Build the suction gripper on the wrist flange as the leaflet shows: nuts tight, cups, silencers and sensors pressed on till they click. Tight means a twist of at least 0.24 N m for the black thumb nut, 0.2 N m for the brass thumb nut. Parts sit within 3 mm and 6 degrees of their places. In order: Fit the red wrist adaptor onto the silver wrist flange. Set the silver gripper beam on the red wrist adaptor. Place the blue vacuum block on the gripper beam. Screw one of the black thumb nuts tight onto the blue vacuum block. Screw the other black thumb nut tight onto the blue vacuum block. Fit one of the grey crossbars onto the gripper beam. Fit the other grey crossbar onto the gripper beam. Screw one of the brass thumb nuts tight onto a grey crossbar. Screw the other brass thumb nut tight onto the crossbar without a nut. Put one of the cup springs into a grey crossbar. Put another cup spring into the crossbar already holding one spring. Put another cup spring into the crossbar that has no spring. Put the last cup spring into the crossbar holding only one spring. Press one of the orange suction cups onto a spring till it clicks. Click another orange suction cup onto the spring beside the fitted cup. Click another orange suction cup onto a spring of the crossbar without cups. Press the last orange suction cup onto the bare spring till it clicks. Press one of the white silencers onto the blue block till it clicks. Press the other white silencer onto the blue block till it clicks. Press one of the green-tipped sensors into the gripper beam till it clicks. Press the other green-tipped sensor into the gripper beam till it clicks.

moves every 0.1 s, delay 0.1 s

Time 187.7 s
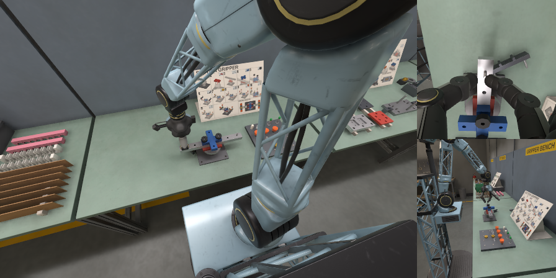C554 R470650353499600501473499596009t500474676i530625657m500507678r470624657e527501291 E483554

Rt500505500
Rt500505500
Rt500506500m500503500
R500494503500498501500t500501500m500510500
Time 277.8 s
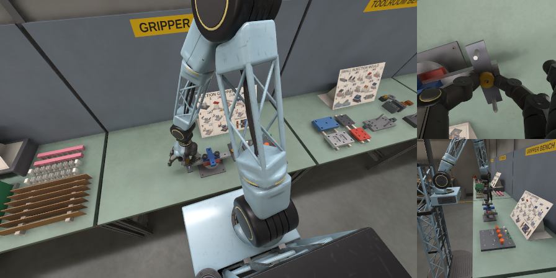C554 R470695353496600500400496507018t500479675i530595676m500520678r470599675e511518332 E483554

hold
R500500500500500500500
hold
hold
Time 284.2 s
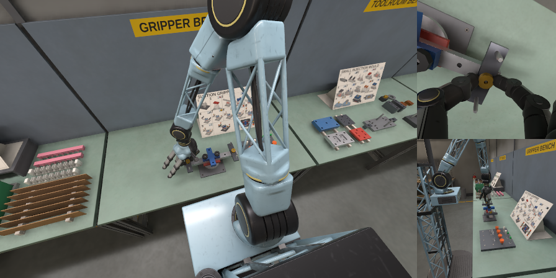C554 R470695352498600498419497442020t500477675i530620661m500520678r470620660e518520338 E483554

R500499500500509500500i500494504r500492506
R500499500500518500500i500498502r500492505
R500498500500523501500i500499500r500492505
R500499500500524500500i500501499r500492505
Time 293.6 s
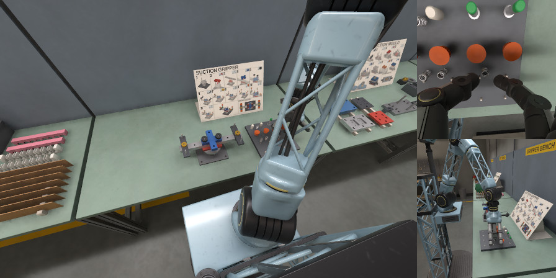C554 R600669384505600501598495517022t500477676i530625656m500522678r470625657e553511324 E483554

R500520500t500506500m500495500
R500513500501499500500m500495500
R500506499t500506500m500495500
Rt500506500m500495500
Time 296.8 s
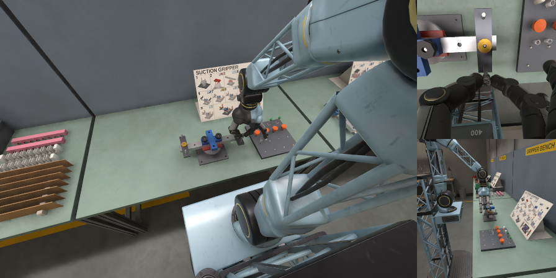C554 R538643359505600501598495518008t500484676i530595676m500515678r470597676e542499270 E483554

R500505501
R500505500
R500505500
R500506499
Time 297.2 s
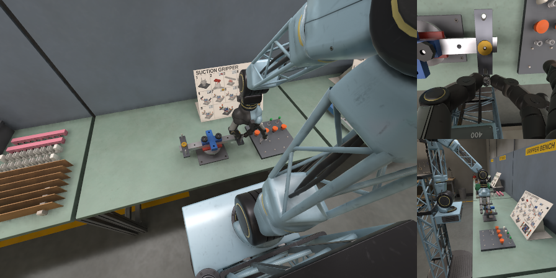C554 R538645359504600501598495518008t500484676i530595676m500515678r470597676e541498272 E483554

R500506500
R500505500
R500505500
R500505500
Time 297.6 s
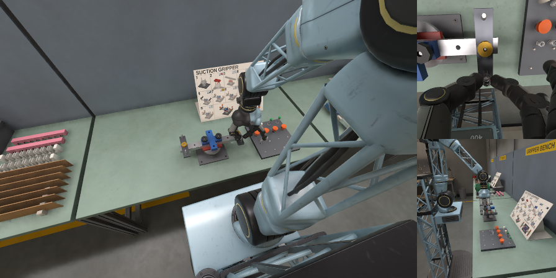C554 R538647359504600501598495518008t500484676i530595676m500515678r470597676e541499274 E483554

R500506500
R500505500
R500505500
R500505500
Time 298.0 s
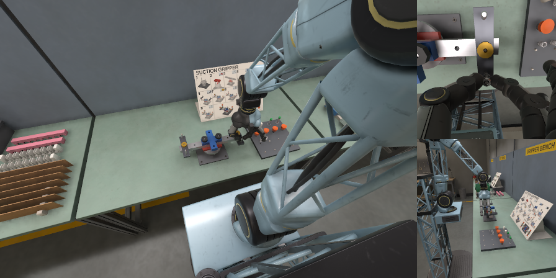C554 R538649359504600501598496518008t500484676i530595676m500515678r470597676e540499276 E483554

R500506499
R500505500
R500505500
hold
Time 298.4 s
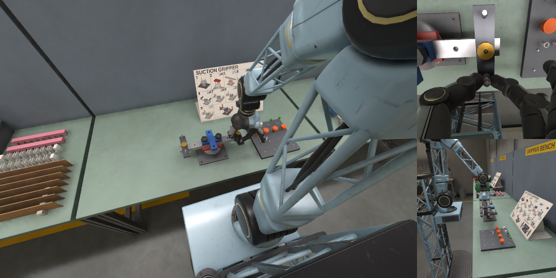C554 R538651359504600501598496518008t500484676i530595676m500515678r470597676e540499278 E483554

hold
hold
hold
Rt500505498m500493498
Rt500499500m500499500
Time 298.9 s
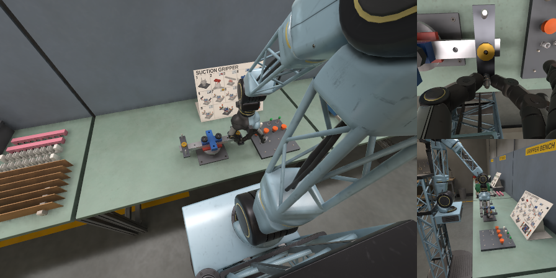C554 R538652359504600501598496518008t500483676i530595676m500515678r470597676e540499279 E483554

Rm500501500
Rt500499500
Rt500499500m500501500
Rt500499500
Rt500496500m500504500
hold
Ri500507497r500506497
Ri500517491m500501500r500516491
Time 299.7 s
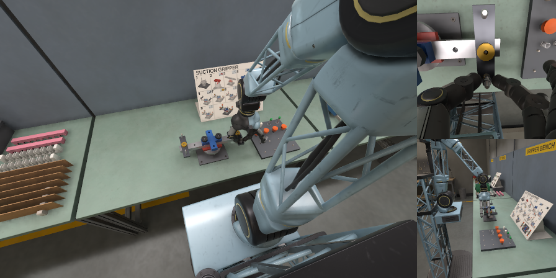C554 R538652359504600501598496518017t500479676i530595676m500520678r470597676e540499279 E483554

R500493501i500522486r500520487
R501480501i500519487r500517488
R505473505500499500500t500498500i500513490m500501500r500509492
R510476512500496500500i500508494r500509493
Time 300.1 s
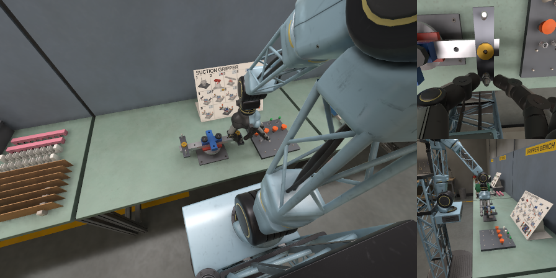C554 R538649359504600501598495518020t500478676i530616664m500521678r470615665e540499275 E483554

R513487519499487500500r500505496
R515500520499475499500i500502498r500508493
R517510521500468499500r500504496
R520516524501468500500i500502498r500502498
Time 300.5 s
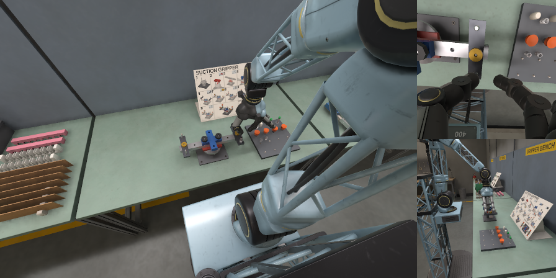C554 R543643366504600501593495537022t500476676i530623659m500521678r470622659e541499276 E483554

R522519526500470500500i500504497
R522521527500471500500
R522521528501470500500i500502498
R523521527501470500500
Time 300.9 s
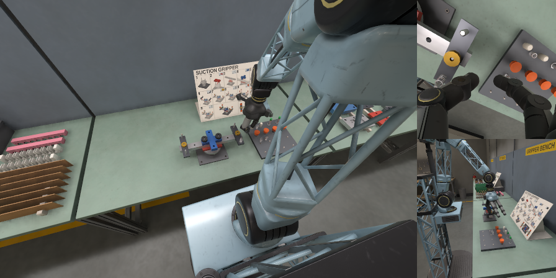C554 R552650376503600503568496574022t500476676i530624658m500521678r470624657e539500292 E483554

R523521528501470499500
R523521528501469499500
R523522529501468500500
R524522529501468500500
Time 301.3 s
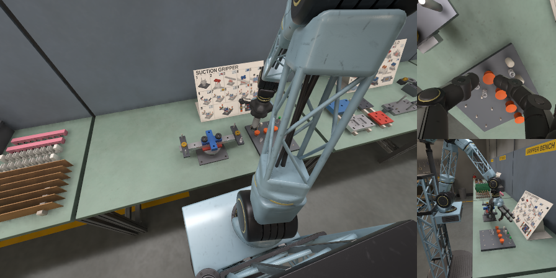C554 R561659388502600504529496596022t500476676i530625657m500522678r470624657e540504309 E483554

R522520527501471500500
R518516522501476500500
R511510513501485500500
R505504506501494500500
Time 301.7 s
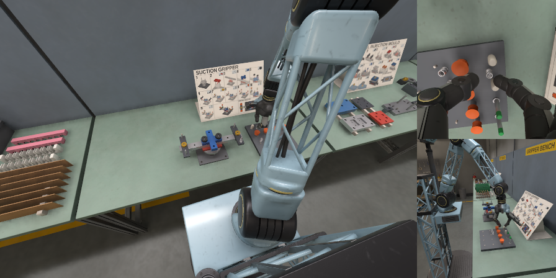C554 R570667399500600504488496599022t500476676i530625657m500522678r470624657e547510324 E483554

hold
hold
R500509500501496500500
R500517500501491500500t500503500m500498500
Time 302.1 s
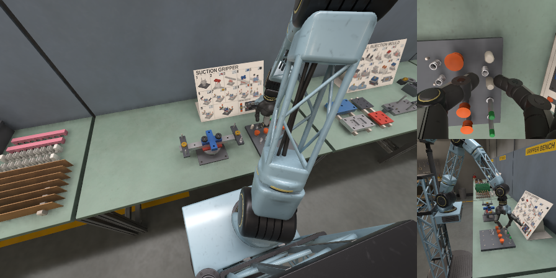C554 R571668401499600505482495598022t500476676i530625657m500522678r470624657e548511325 E483554

R500519499500493500500t500506500m500495500
R500514499m500495500
R499508499t500506500m500495500
Rt500506500m500495500
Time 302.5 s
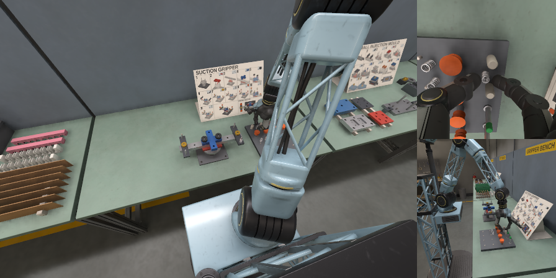C554 R571675400499600505474495596014t500480676i530625657m500518678r470624657e551514330 E483554

Rt500501499m500499499
Rt500504498i500498502m500493497r500498502
Rt500507496i500493506m500487494r500493506
R500498500t500510496i500493506m500485494
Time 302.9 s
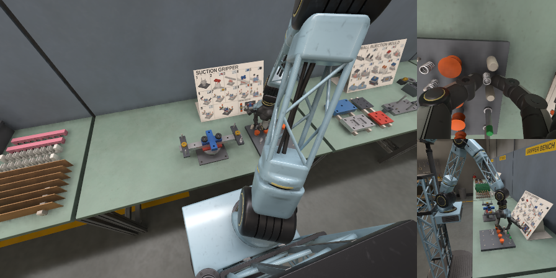C554 R571676400499600505474494596011t500482676i530625657m500516678r470624657e551514330 E483554

R499488500i500492506r500492506
R498476499i500492506r500492506
R493469496i500492506r500492506
R487469493500503500500i500492505r500492505
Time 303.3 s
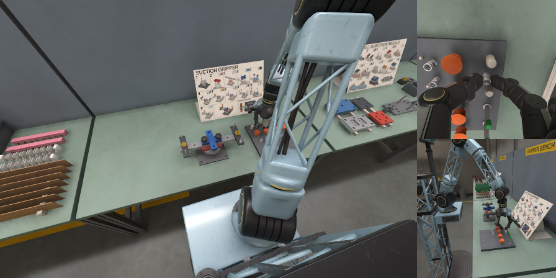C554 R571671400499600506474494596008t500484675i530615665m500515678r470615665e550512326 E483554

R479472490500514500500i500492505r500492505
R471473487500525500500t500508497i500492505r500492505
R465473484499529501500i500492505r500492505
R462473482499529501500
